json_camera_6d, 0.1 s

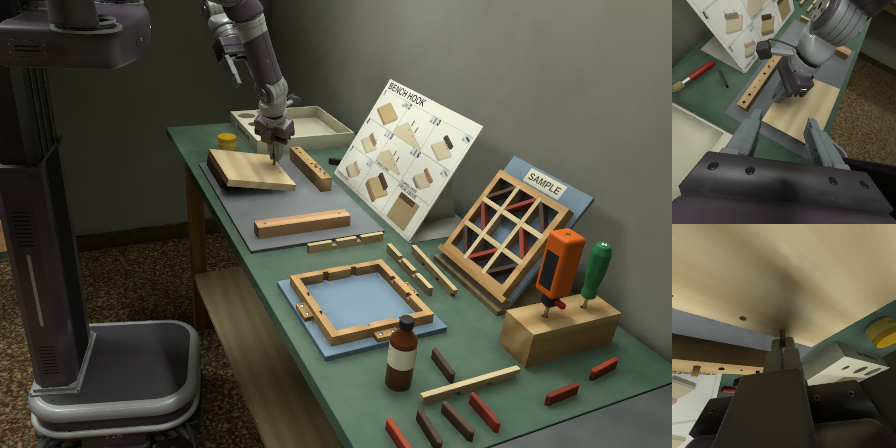R -163 -191 1621, -2 63 77, -90 -35 25, 6. L -241 -389 1606, 40 91 -8, -72 26 -64, 60. Base. Camera 637, 6 -89 -45
{"right": {"position": [-0.163, -0.191, 1.621], "rotation": [-0.430, 0.693, -0.579, -0.903, -0.347, 0.255], "gripper": 0.006}, "left": {"position": [-0.241, -0.389, 1.606], "rotation": [0.560, -0.316, -0.766, -0.723, 0.264, -0.638], "gripper": 0.060}, "base": [0.000, 0.000, 0.000]}

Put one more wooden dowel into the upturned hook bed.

{"right": {"position": [-0.164, -0.189, 1.622], "rotation": [-0.428, 0.689, -0.585, -0.903, -0.348, 0.251], "gripper": 0.000}, "left": {"position": [-0.241, -0.389, 1.606], "rotation": [0.560, -0.315, -0.766, -0.723, 0.264, -0.638], "gripper": 0.060}, "base": [0.000, 0.000, 0.000]}
